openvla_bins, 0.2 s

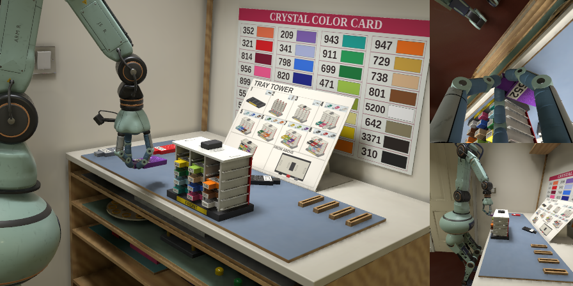R -217 54 1412, -3 96 29, 62 -22 76, 14, tips 0 -9 142, 18 5 145, -16 5 145. Base. Camera 527, 5 -96 -26

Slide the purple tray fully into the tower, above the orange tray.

128 127 85 130 135 128 0 128 128 128 128 128 128 128 128 128 128 128 128
